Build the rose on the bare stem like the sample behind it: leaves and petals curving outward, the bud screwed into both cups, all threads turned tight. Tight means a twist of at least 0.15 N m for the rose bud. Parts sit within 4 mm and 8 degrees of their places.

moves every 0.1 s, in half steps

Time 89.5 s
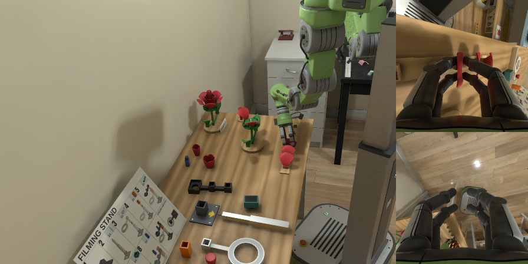C535 R670709684500600500583500444018t518483647i518517647m482517647r482483647e656663610 L574762583505576436473439425000t518507645i518493646m482493646r482506646e581682554

L500494497
L500486497
L501476499
L500466503503502500500
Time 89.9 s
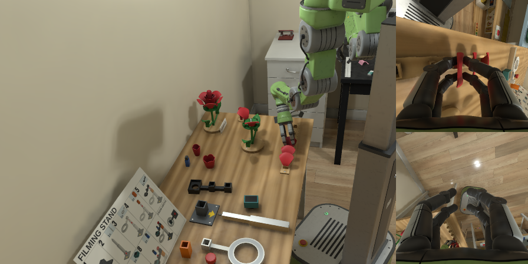C535 R670709684500600500583500444018t518483647i518517647m482517647r482483647e656663610 L574758583505577436473439425000t518507645i518493646m482493646r482506646e581681553

L495456513508514500500e506472492
L490452522516528499500e508464488
L480462529523546501500
L473474530528560504500
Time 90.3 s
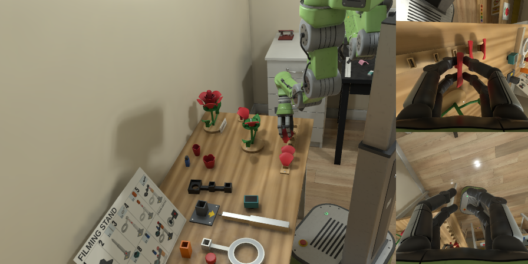C535 R670709684500600500583500444018t518483647i518517647m482517647r482483647e656663610 L571750589490585448454449427000t518507645i518493646m482493646r482506646e583676549

L466468528525568510500
L463454525519572512500
L462438524509572516500
L461426519501572518500
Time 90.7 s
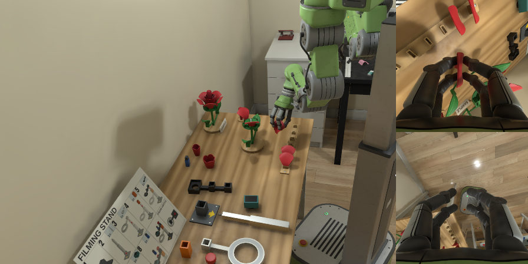C535 R670709684500600500583500444018t518483647i518517647m482517647r482483647e656663610 L562739596461587471426452453000t518507645i518493646m482493646r482506646e585676538

L458424516492574518500
L454428512485574516500
L450434508480572513500
L449446503475566512500
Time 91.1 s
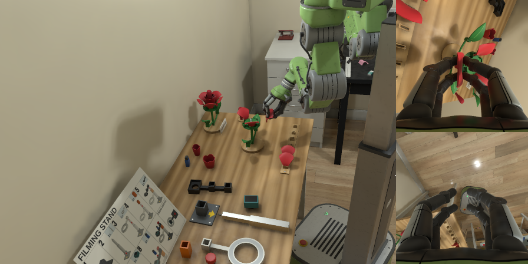C535 R670709684500600500583500444018t518483647i518517647m482517647r482483647e656663610 L552724599442581489419442501000t518507645i518493646m482493646r482506646e585672530

L452470501477554510500
L459494502481540509500
L473510503490522507500
L487514501497508503500
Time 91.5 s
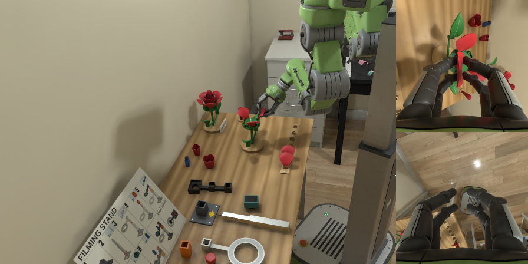C535 R670709684500600500583500444018t518483647i518517647m482517647r482483647e656663610 L544723600436577495425439527000t518507645i518493646m482493646r482506646e585671526

L496510498
hold
hold
hold
hold
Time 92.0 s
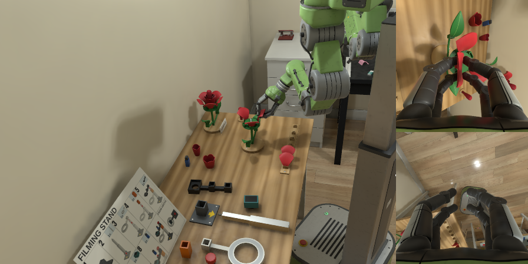C535 R670709684500600500583500444018t518483647i518517647m482517647r482483647e656663610 L544724600436577495425439527000t518507645i518493646m482493646r482506646e585672526

L500504497
L500508497
L501512499
L501516499
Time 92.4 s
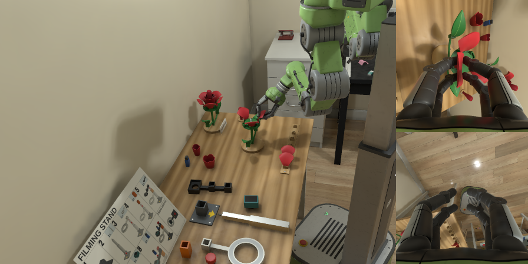C535 R670709684500600500583500444018t518483647i518517647m482517647r482483647e656663610 L544726600436577495425439527000t518507645i518493646m482493646r482506646e585672526

L500518497
L500516497
L500512497
L500508497
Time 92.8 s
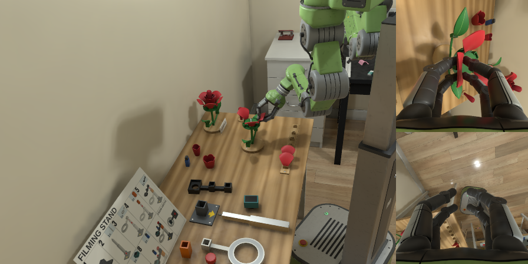C535 R670709684500600500583500444018t518483647i518517647m482517647r482483647e656663610 L544729600436577495425439527000t518507645i518493646m482493646r482506646e585673527

hold
hold
L500502497
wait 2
Lt500489495i500517492m500516492r500483491
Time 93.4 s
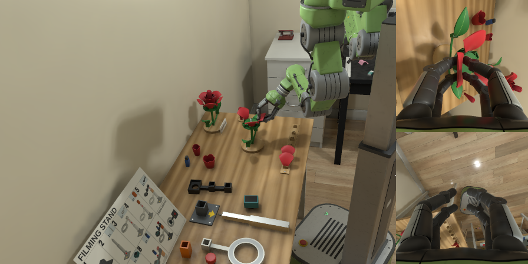C535 R670709684500600500583500444018t518483647i518517647m482517647r482483647e656663610 L544730600436576495426439527000t518507646i518493646m482493646r482507646e585673527

Lt501500500i500501500m500501500r500499500
Lt500501500i500499500m500499500r500501500
Lt500501500i500499500m500499500r500501500
Lt500501499i500498499m500498499r500501499
Lt500502499i500498499m500498499r500502499
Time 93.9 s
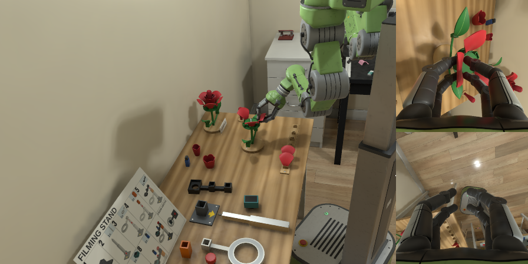C535 R670709684500600500583500444018t518483647i518517647m482517647r482483647e656663610 L544730600436577495425439527003t518509646i518491646m482491646r482509647e585674527

Lt500508500i500492500m500493500r500508500
hold
Lt500504501i500495501m500495501
Lt500501501
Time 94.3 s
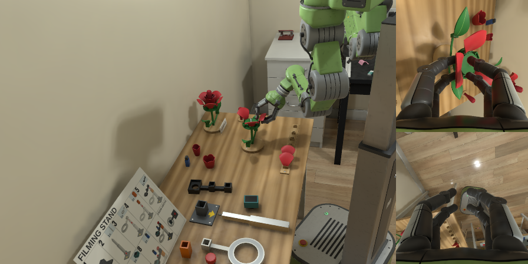C535 R670709684500600500583500444018t518483647i518517647m482517647r482483647e656663610 L544730600436577495425439527018t518517646i518483646m482484646r482517647e585674527

hold
hold
Lm500499500
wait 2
L504492496
L513484494
L525472488
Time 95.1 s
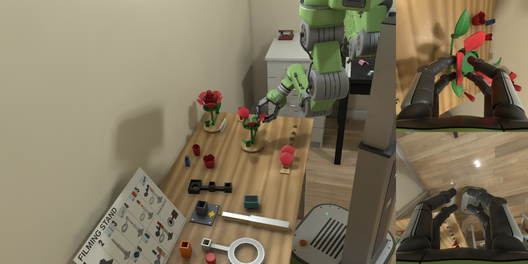C535 R670709684500600500583500444018t518483647i518517647m482517647r482483647e656663610 L546728600436577495425439527018t518517647i518483647m482483646r482517647e585673526

L536464486497502500500
L547464495478518493500
L551472508457534488500
L546484518446542482500e506462557
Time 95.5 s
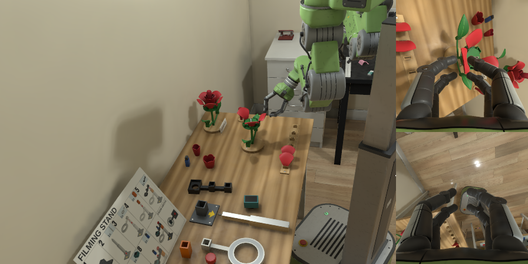C535 R670709684500600500583500444018t518483647i518517647m482517647r482483647e656663610 L556721599439579490429451550018t518517647i518483647m482483646r482517647e586669528

L539496519443546479500
L536506510443548479500
L534518496446548479500
L535534476446548479500
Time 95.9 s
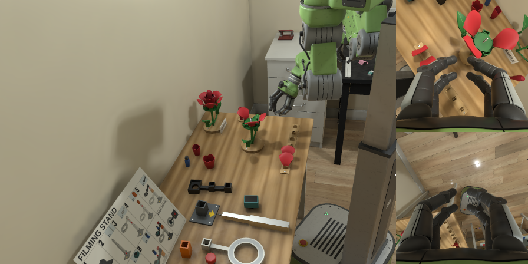C535 R670709684500600500583500444018t518483647i518517647m482517647r482483647e656663610 L563724601445580477449489585018t518517647i518483647m482483646r482517647e587663539

L533548459447550478500
L529558449449550476500
L525564447449548473500
L520568447451548469500
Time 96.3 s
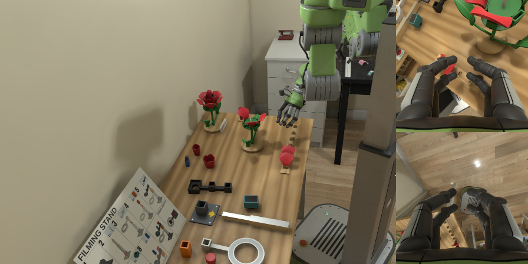C535 R670709684500600500583500444018t518483647i518517647m482517647r482483647e656663610 L570737590448578465484531594018t518517647i518483647m482483646r482517647e588663540

L517570447452548468500
L515568448456544467500
L513562455460538468500
L510544467473528476500
